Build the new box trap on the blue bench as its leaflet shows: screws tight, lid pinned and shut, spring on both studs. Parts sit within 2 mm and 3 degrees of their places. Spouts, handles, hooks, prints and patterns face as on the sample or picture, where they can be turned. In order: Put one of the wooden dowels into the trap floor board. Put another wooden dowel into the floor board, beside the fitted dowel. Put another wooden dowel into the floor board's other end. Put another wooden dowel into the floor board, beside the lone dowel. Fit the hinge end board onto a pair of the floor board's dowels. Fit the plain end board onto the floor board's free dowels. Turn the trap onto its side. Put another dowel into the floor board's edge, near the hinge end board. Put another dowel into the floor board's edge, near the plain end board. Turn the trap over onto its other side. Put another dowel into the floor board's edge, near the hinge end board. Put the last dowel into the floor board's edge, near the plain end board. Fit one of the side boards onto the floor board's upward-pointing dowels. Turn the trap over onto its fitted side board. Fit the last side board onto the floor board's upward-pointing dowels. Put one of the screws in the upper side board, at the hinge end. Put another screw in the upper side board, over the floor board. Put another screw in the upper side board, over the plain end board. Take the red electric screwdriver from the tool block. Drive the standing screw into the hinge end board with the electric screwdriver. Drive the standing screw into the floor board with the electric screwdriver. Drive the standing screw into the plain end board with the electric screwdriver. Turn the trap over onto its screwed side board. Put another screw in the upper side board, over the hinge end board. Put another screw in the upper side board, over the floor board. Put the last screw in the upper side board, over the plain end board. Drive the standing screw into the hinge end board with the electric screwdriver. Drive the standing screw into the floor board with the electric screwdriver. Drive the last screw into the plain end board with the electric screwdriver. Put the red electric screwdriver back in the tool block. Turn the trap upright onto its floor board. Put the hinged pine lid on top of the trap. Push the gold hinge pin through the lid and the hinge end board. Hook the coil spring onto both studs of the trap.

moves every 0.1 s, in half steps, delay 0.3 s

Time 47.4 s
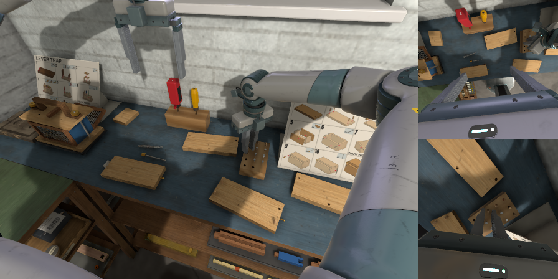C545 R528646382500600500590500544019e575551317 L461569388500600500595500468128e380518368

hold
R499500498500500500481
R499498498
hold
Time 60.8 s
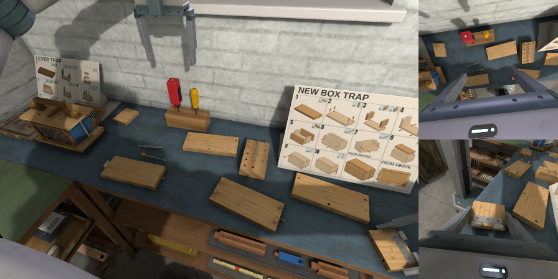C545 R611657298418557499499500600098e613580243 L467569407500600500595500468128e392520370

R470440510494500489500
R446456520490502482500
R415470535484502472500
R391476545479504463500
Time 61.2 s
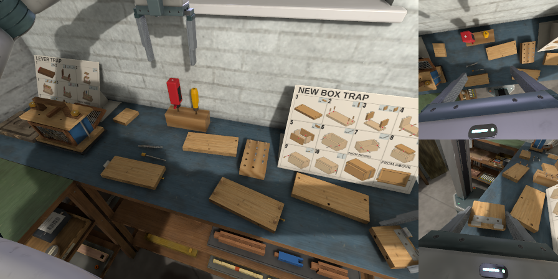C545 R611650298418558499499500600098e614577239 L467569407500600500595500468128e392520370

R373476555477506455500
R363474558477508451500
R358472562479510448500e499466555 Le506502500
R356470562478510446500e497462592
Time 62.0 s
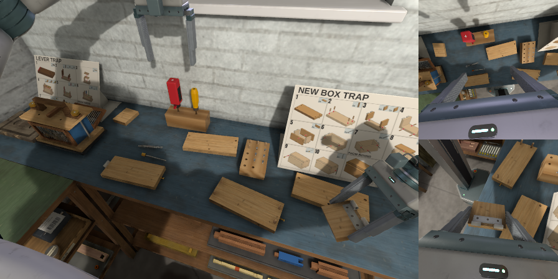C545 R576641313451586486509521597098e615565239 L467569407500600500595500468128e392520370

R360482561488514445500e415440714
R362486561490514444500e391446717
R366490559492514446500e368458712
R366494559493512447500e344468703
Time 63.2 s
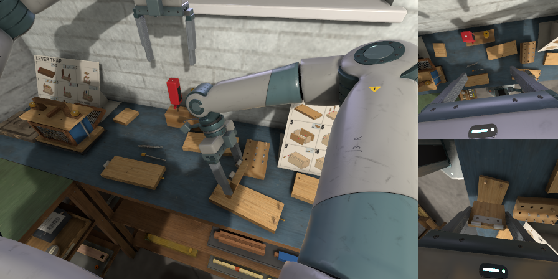C545 R509636344535589471549509587098e557545328 L467569407500600500595500468128e393520370

hold
R499498498
hold
hold
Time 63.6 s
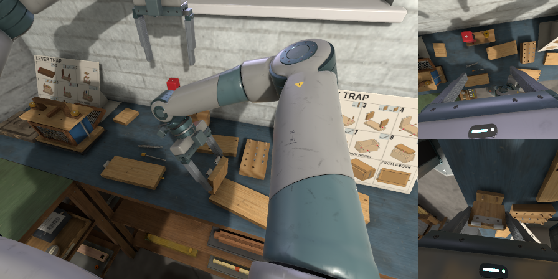C545 R498638349548583471551500586098e537548336 L467569407500600500595500468128e393520370

hold
hold
R503498497
R505498496
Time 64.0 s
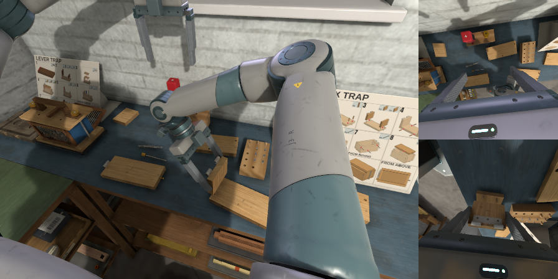C545 R498639350548583472551500586098e536548337 L467569407500600500595500468128e393520370

hold
R503498497
hold
hold
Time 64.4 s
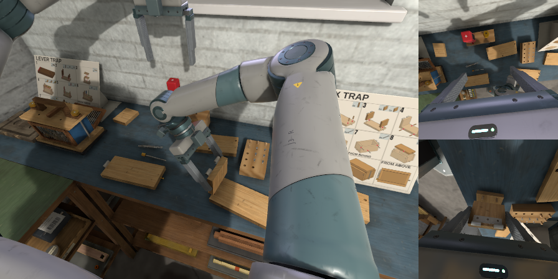C545 R498638349548583472551500586098e536548337 L467569407500600500595500468128e392520370

R501510497e492504503
R501518497497500499500
R501524497
R501522497
R501518497
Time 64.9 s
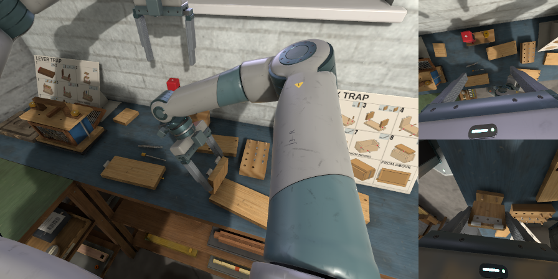C545 R498639349548583472551500586098e536548336 L467569407500600500595500468128e392520370

R501514497
hold
hold
hold
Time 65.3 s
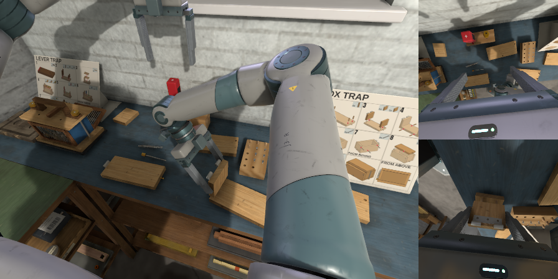C545 R499643349549582470551500586098e535550337 L467569407500600500595500468128e393520370

R501506497
R501512497
R501518497
R501524497
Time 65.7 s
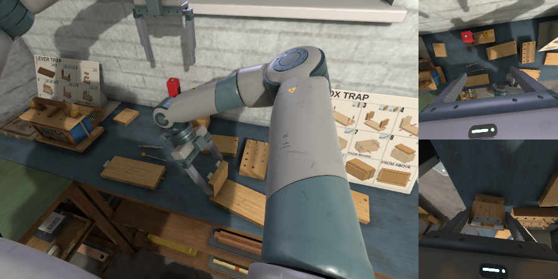C545 R498644349549582471551500586098e535551337 L467569407500600500595500468128e393520370

R501526497
R501528497
hold
hold
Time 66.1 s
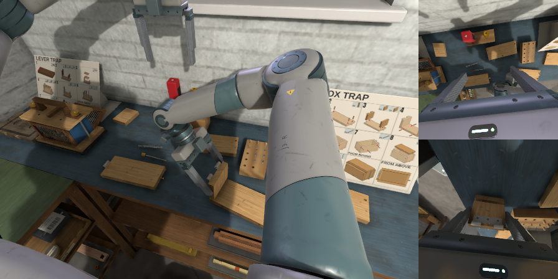C545 R498645349549582470551500586098e535552338 L467569407500600500595500468128e393520370

hold
R503516497
R503510497
R501504497500500500500
R501500497
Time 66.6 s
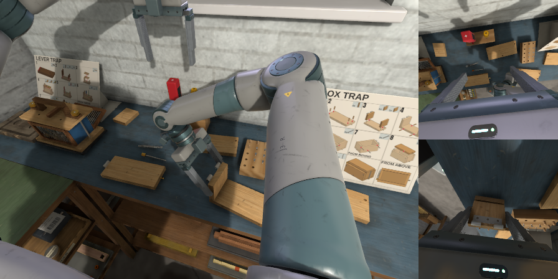C545 R498646350550582470551500586098e534553338 L467569407500600500595500468128e393521370

hold
R501500497500500500516
hold
hold
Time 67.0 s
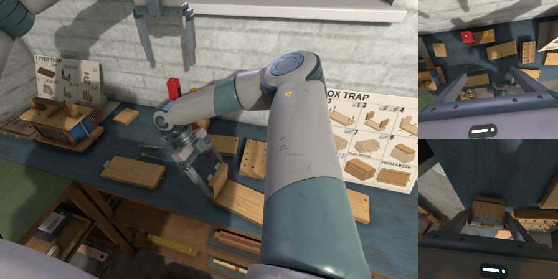C545 R498646350550582470551500586098e534553338 L467569407500600500595500468128e393521370

hold
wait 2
R501484497 L487498506501496502486
R501470497 L470498516503490503500
R501446497 L439498537504478507500
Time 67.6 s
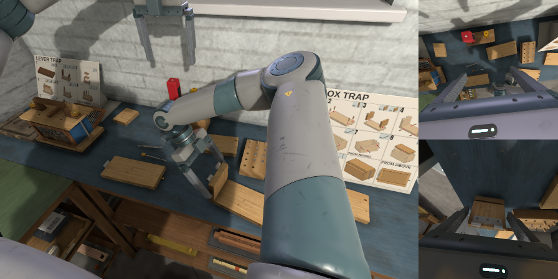C545 R498646350550582470551500586114e534553338 L467569407500600500595500468128e393520370

R499432498 L409498557508466510500
R501426497501500502500e509450489 L380498576509456514500
R501432497502500506500 L365502587512452517500
R501454497509500514500 L365518587516448516500
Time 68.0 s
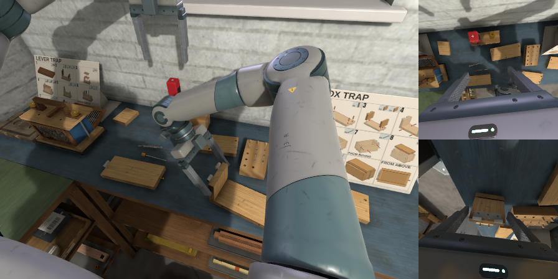C545 R499641350549582470551500586114e535551337 L461569411498600501597503476114e390520370

R503478497515500527500 L372540583518448517500
R504496494525502542500 L387572573520446516500e461532509
R505506496533502554460 L401600562520448515500e467542515
R503506497537502559460 L413624556521448514500
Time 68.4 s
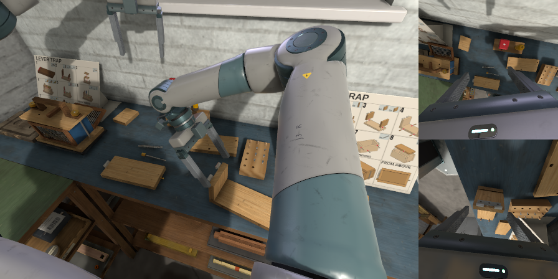C545 R498631350547584472551501586114e538542335 L442570424489599505599511500114e383521369

R503506497533500556460 L418634551523450513500
R501502496527500544460 L420638550523450511500
R499502496519500532460 L418638551525450511500
R497500499510500518460 L418640552527452510500
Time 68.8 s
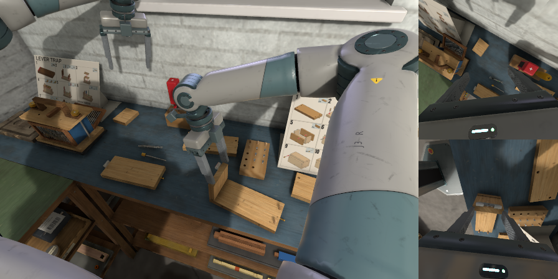C545 R499632349518598489552500586074e559541326 L422588437477597512592518536114e375527371

R499498498504500507467 L418640550528452510500
R499498498501500502500 L420640550530452509500
L422638549530454509500e509578516
L425630546530458507500e516578518
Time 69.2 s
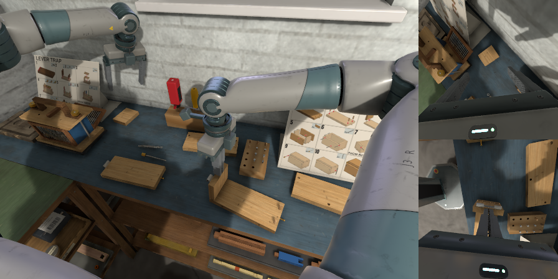C545 R499632349500600500551500586000e574545316 L408611446466593516576516563114e371538374

L434616541527462506500
L449588532523470505500
L465560522518480503500
L482530510
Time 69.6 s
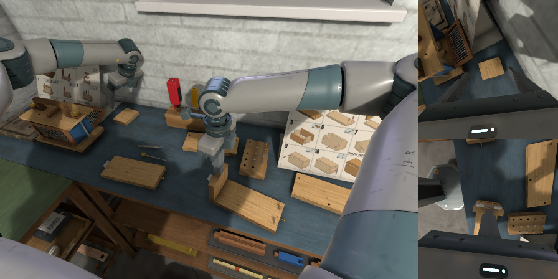C545 R499632349500600500551500586000e575546316 L395635455457588521556507583114e371551376

hold
hold
hold
hold
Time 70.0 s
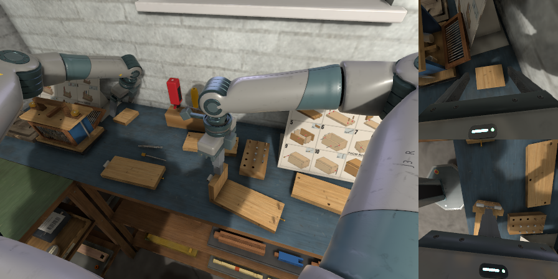C545 R499632349500600500551500586000e575545316 L389645459453585524545500589114e372559378

hold
hold
L503494497
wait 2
L503496497
hold
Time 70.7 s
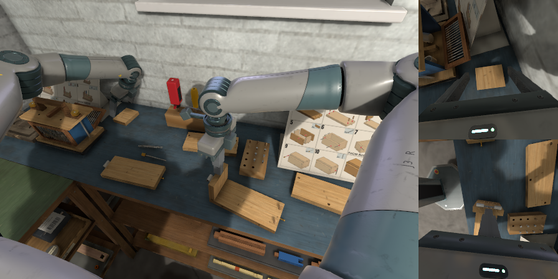C545 R499632349500600500551500586000e575545316 L389645459453585524546500589114e372559378

hold
hold
R501508497
R501516497
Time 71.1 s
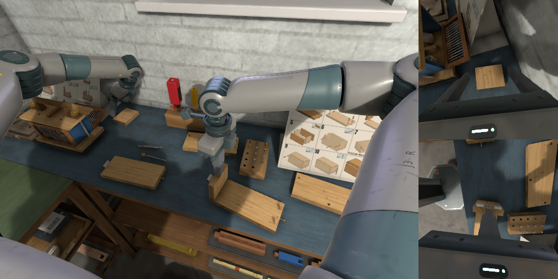C545 R499632349500600500551500586000e575545316 L389645459453585524546500589114e372559378

R501522497
R501522497
R501522497
R501526497e497514505
R501534497
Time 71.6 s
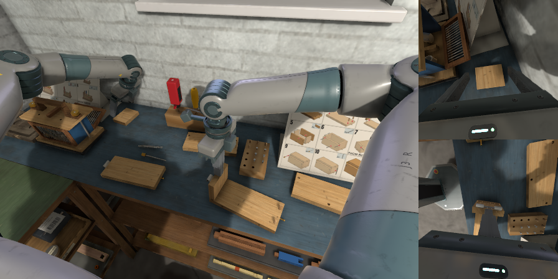C545 R499634349500600500551500586000e575547316 L389645459453585524546500589114e372559378

R501540497
R501542497
R501542497
R501542497
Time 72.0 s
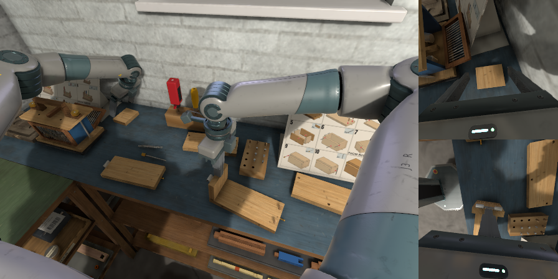C545 R499635349500600500551500586000e574547316 L389645458453585524546500589114e372559378

hold
hold
L501510502
L501520504
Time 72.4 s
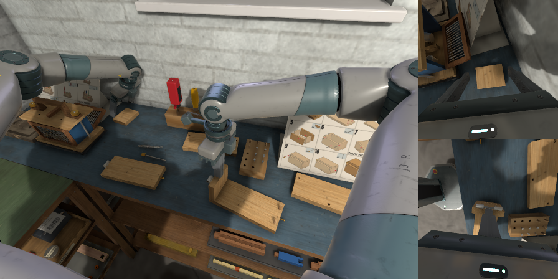C545 R499636349500600500551500586000e574548317 L389645458453585524546500589114e373560378

L499536504501498502500
L499546504
L501550504
L501546504500500500500
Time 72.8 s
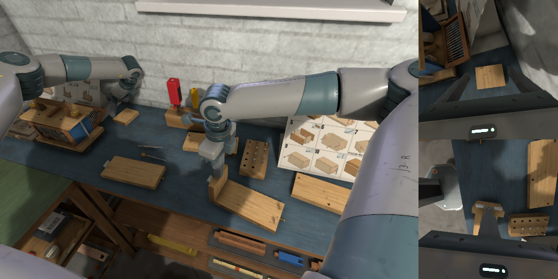C545 R499636349500600500551500586000e574548317 L389646458453585524546500589114e373561378

L503540501
L500530500
L500520500
hold
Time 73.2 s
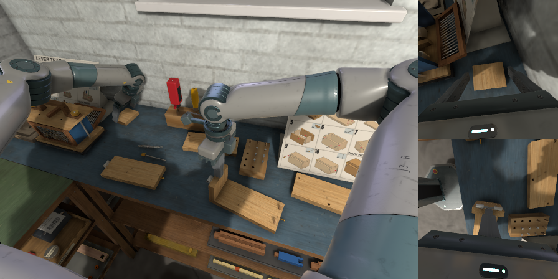C545 R499636349500600500551500586000e574548317 L389654459452585524545500589114e376566378

hold
L502498499500500500460
L502498499500500500460
L502498499500500500460
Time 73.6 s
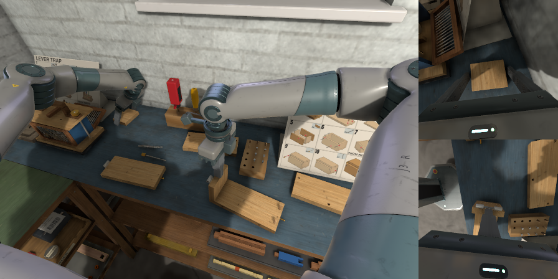C545 R499636349500600500551500586000e574548317 L389658459452585524545500589114e377568379

L500500500500500500490
L500500500500500500490
L500500500500500500490
hold
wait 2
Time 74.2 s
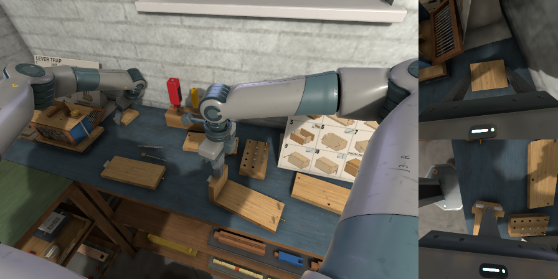C545 R499636349500600500551500586000e574548317 L389658459453585524545500589097e376568379

L503498501
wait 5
L501502502
hold
hold
L501502502
hold
hold
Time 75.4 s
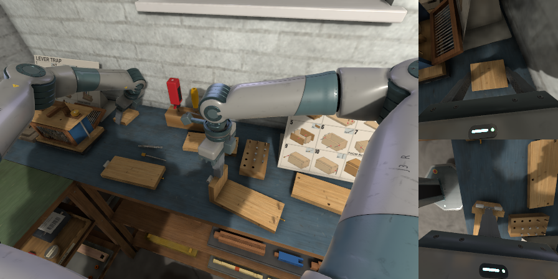C545 R499636349500600500551500586000e574548317 L389658459453585524545500589097e377568379

hold
R501524497 L502486499
R501510497 L502470499
R504490494 L504446499
R513470489 L509428491497500499500
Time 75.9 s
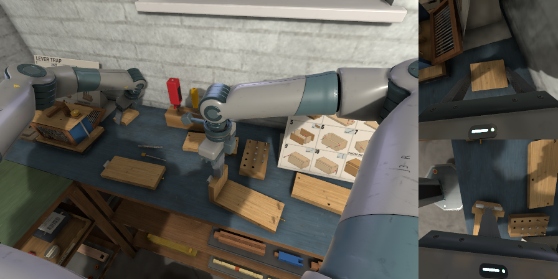C545 R499636349500600500551500586000e574548317 L389658459452585524545500589097e377569379

R534458476 L527426472496500493500
R560454459e553472444 L551430451492500488500
R592458440e581476414 L577434426489500480500
R617456427e596480388 L598434408483500474500
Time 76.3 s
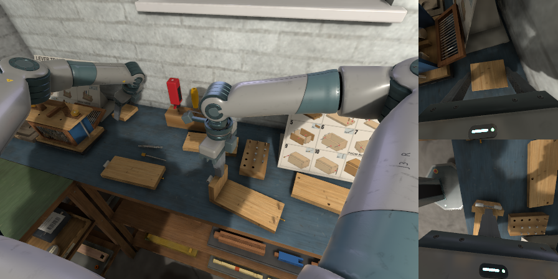C545 R500635349500600499551500586000e575547316 L389652460453585524545500589097e374564378

R632454420e603488367 L614432399482500470500
R635454417e599496355 L619428395479500469500
R630456421e588498353 L620428393479500469500
R615460426 L620428393480502466500
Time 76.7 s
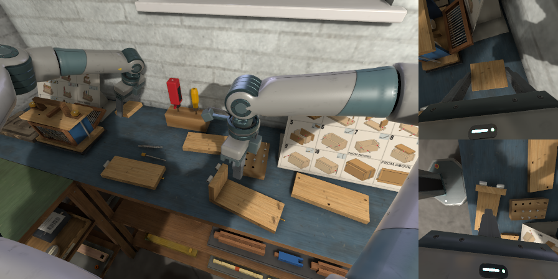C545 R515626340500600500551500586000e587542303 L403639448463591518545501589097e370555377

R589468443 L622434390480502466500e503472497
R561478461 L623442389480500466500e508476497
R533488479 L629456386479500467500
L630468385479500467500
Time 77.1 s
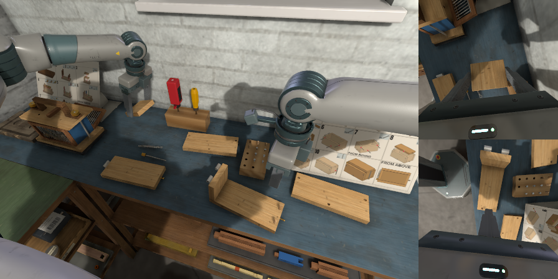C545 R534620328499600500551500586000e603541278 L420629433478597509546502589097e368549375

L634482382479502467500
L633492380480502466500
L633496380480500466500e527522510
L633498380480500466500e531524511
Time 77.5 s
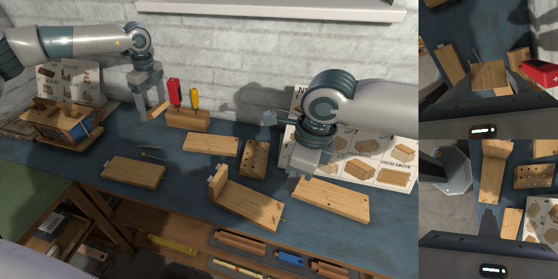C545 R542617323500600500551500586000e607542268 L444620412499600497547503588097e368545375

L635498379480500466500e535528511
L635498379480502466500e544532513
L635500379482500466500
L635502379482500464500
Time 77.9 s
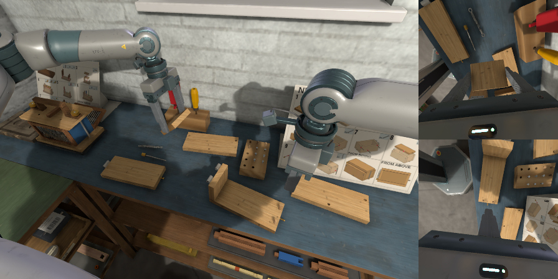C545 R542617323500600500551500586000e607542268 L466619392517598487548503588097e372548376

L634510382482500464500
L632518383480502465500
L629532386480502465500e560570510
Re499504504 L627542386482500464500e565580506
